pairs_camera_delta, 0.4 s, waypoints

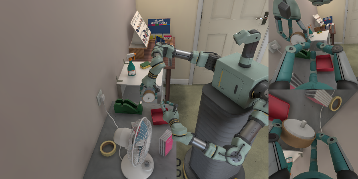R 58 33 1245, -34 75 57, -94 -25 -23, 62, tips 0 -93 141, 9 8 147, -9 8 147. L 191 92 1180, -20 -59 78, 92 -38 -6, 22, tips 0 19 146, 16 -9 146, -16 -9 146. Base. Camera 1107, -8 -78 -62

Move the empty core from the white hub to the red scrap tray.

R: position x=+69 y=+4 z=-20 rotation rx=-0.6 ry=-5.0 rz=-6.8 grip=-16 thumb thumb_x=+0 thumb_y=+17 thumb_z=+7 index index_x=-2 index_y=-11 index_z=-4 middle middle_x=+3 middle_y=-12 middle_z=-4 | L: position x=+0 y=+1 z=+0 rotation rx=-0.3 ry=-0.4 rz=-0.1 grip=+1 thumb thumb_x=+0 thumb_y=+0 thumb_z=+0 index index_x=-1 index_y=+0 index_z=+0 middle middle_x=+0 middle_y=+0 middle_z=+0 | base forward=+0 left=+0 turn_left=+0.1
